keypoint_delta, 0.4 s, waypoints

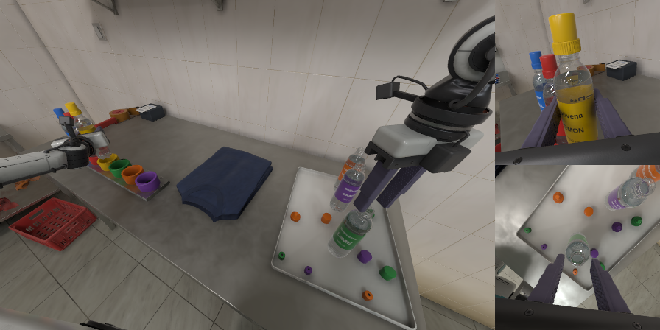R 258 276 209, 0 100 0, 98 0 17, 44. L -622 322 588, -52 17 84, 85 0 52, 50. Base. Head 14 40. Camera 503, 0 64 76, 100 0 0

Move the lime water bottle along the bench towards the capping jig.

R501519500 L501520499496499498503499503 B500500500 E501500
